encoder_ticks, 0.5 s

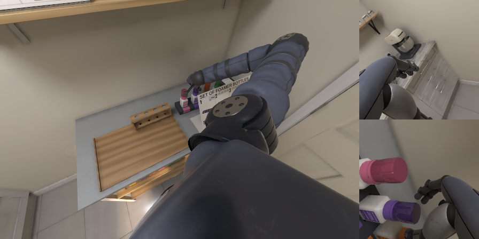R joints 48 98 -83 109 22 -52 57, 377 -636 178, -16 -55 -82, 96 -28 0, 55, tips 15 12 124, 24 81 126, 6 81 126, -10 40 66, -22 39 59. L joints 47 110 -46 141 44 -56 78, 430 419 391, 32 11 -94, -88 -32 -34, 96, tips 15 12 123, 21 -106 124, 4 -106 125, -13 -107 122, -28 -104 102. Torso joints 855. Base. Head -54 55. Camera 93 -59 705, 34 -46 -82, -81 -59 0
2599,3164,1101,3293,2293,1454,2695,55,15,12,124,24,81,126,6,81,126,-10,40,66,-22,39,59,2584,3298,1521,3650,2552,1408,2933,96,15,12,123,21,-106,124,4,-106,125,-13,-107,122,-28,-104,102,855,0,0,2048,1434,2674

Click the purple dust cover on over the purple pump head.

2626,3279,1174,3500,2373,1338,2655,55,15,12,124,24,82,126,6,81,126,-10,40,66,-21,39,60,2583,3297,1522,3651,2552,1407,2933,96,15,12,123,21,-106,124,4,-106,125,-13,-107,122,-28,-104,102,855,0,0,2048,1435,2674
